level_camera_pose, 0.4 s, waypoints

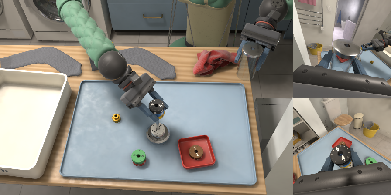R -10 856 549, 67 58 -47, -58 0 -81, 44. L 269 764 662, -49 26 -83, -86 0 50, 57. Camera 1023, -5 82 58, 100 6 0
R498714387567558453442500419044 L567691415451526417414500550057

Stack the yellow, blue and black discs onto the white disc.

R498721387567557453442500419034 L567691416451526416414500550047
